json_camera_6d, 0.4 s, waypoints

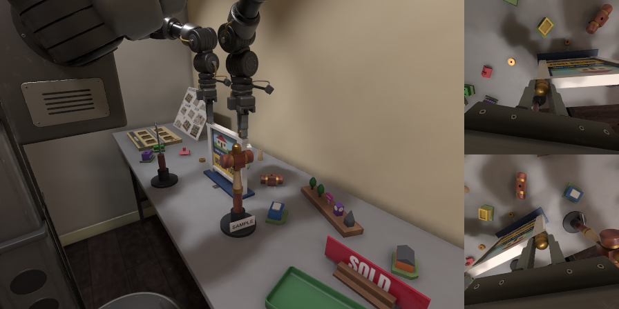R 34 -74 793, 2 92 39, 28 37 -89, 26. L -89 -146 975, 3 92 39, 25 37 -89, 26. Camera 489, -3 -92 -39
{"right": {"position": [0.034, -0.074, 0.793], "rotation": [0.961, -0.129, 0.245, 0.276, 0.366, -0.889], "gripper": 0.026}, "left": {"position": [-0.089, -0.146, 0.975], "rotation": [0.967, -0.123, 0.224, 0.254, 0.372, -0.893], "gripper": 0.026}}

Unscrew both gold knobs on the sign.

{"right": {"position": [0.033, -0.075, 0.793], "rotation": [0.804, -0.249, 0.540, 0.594, 0.298, -0.747], "gripper": 0.000}, "left": {"position": [-0.090, -0.147, 0.974], "rotation": [0.821, -0.244, 0.517, 0.571, 0.309, -0.761], "gripper": 0.000}}
